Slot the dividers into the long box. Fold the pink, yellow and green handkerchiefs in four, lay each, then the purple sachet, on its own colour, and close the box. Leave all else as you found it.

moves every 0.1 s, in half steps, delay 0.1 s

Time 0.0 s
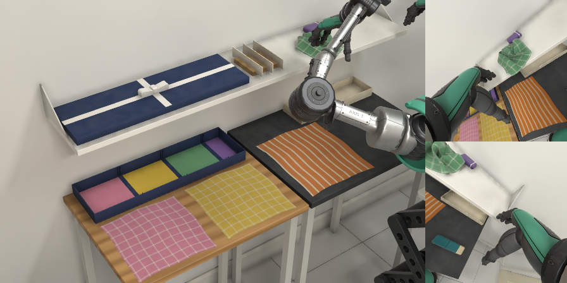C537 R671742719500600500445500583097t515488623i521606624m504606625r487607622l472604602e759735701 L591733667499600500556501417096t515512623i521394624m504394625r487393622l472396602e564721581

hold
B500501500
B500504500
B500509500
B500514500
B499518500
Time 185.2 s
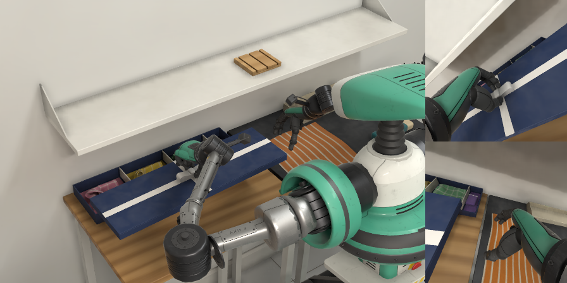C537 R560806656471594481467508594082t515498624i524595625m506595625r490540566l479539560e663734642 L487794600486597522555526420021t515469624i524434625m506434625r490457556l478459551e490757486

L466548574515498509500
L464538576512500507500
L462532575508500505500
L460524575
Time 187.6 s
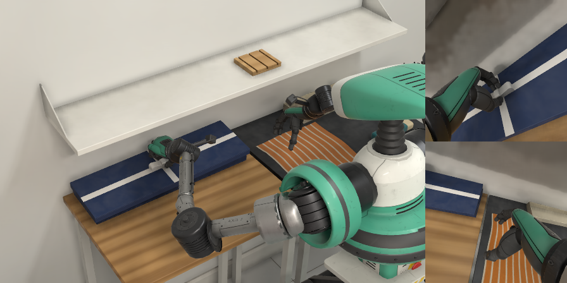C537 R560806656471594481467509594082t515498624i524595625m506595625r490540566l479539560e663734642 L465815640482594528552533421021t515469624i524434625m506434625r490457556l478459551e493777522

L505502512498500502500
L499502514498500502500
L495498516
L493498514
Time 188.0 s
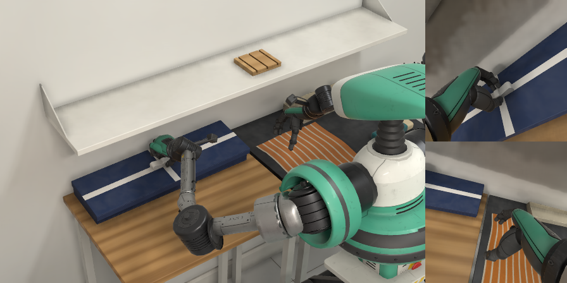C537 R560806656471594481467509594082t515498624i524595625m506595625r490540566l479539560e663734642 L465816643481595526552532421021t515469624i524434625m506434625r490457556l478459551e494778525

L491498511
L493502510496500498500
L495504508492500495500
L498508506492500495500
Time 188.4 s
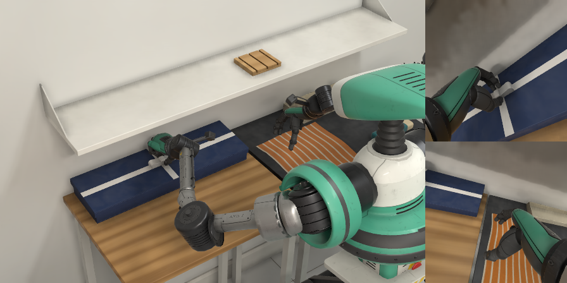C537 R560806656471594481467509594082t515498624i524595625m506595625r490540566l479539560e663734642 L464817645483596524553529420021t515469624i524434625m506434625r490457556l478459551e495777529

L498512504492500495500
L498514502494500498500
L498512500496498498500
hold
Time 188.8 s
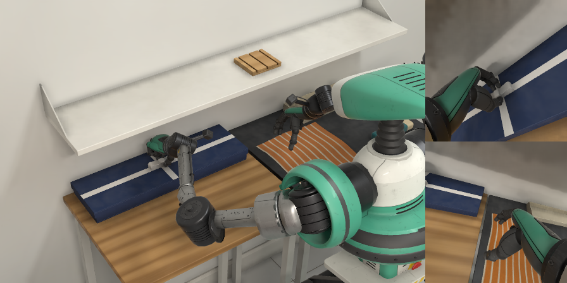C537 R560806656471594481467509594082t515498624i524595625m506595625r490540566l479539560e663734642 L463819645485597520553525419021t514469624i524434625m506434625r490457556l478459551e496777531

L500502500
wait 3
L500504500
Lt502492498i499503499
L500506500
hold
Lt501494499m500503499
L500504500t500498500i500501500m500501500
L500502500t500501500i500499500m500499500
Lt500502500m500499500
L500502500t500503500i500498500m500498500
L500500500t500503500i500497500m500498500
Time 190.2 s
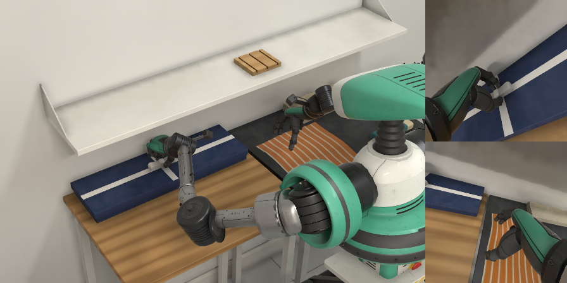C537 R560806656471594481467509594082t515498624i524595625m506595625r490540566l479539560e663734642 L463820645485597520554525419024t514470624i523432625m506431626r490457556l478459551e496777531

L500498498t500508500i500495500m500495500r500501501l500501501
L500488498506500502500t501510500m500497499r500501504l500501504
L502476496510502505500t501510501m500498500l500501503
L505462492515502509500t501504500r500501507l501501506
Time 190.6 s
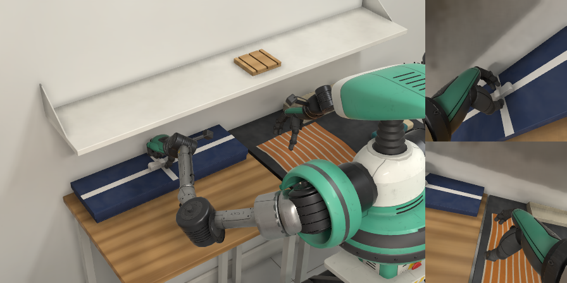C537 R560806656471594481467509594082t515498624i524595625m506595625r490540566l479539560e663734642 L463818645484596523553528420036t515479624i523428625m506428625r490459560l478460554e495777530

L507454482517502509500t500500501e485496459
L521458461516500507500t500498500r500501505l501501504e482494441
L533468436r500500502l500500502e479490424
L545476411498500498500
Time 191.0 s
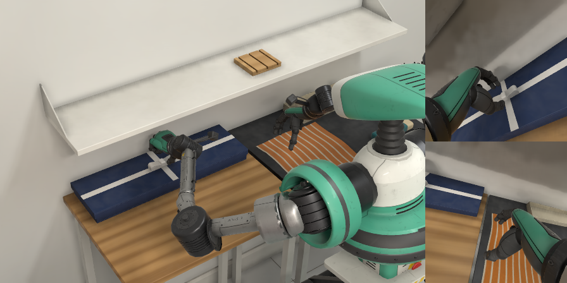C537 R560806656471594481467509594082t515498624i524595625m506595625r490540566l479539560e663734642 L467809638479592532551538423036t515479624i523428625m506428626r490460565l479461559e492776518

L552482396490502493500
L558478392481504489500
L560474396473508484500
L559468404467510482500
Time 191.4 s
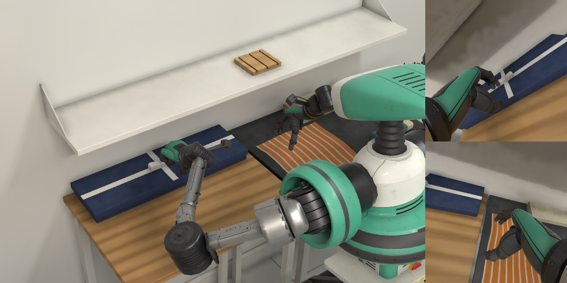C537 R560806656471594481467509594082t515498624i524595625m506595625r490540566l479539560e663734642 L479805617485596523551527419036t515479624i523428625m506428626r490459566l478461560e489769501

L554468414465510481500
L543472433471510484500
L529480454479508488500
L516490475488504493500
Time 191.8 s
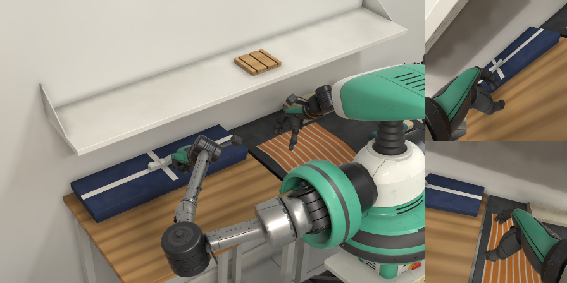C537 R560806656471594481467509594082t515498624i524595625m506595625r490540566l479539560e663734642 L489800602497600504548505412036t515479624i523428625m506428626r490459566l478461560e488762494

L505496490494502496500
hold
hold
hold
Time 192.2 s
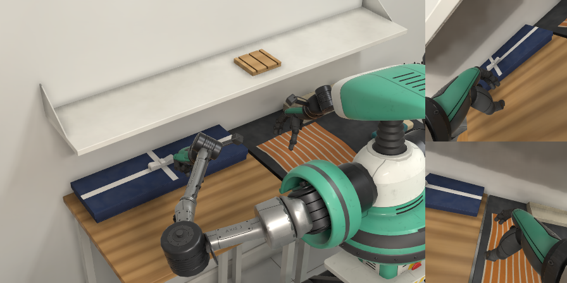C537 R560806656471594481467509594082t515498624i524595625m506595625r490540566l479539560e663734642 L489800601498600503547503412036t515479624i523428625m506428625r490459566l478461560e488762494

hold
hold
hold
hold
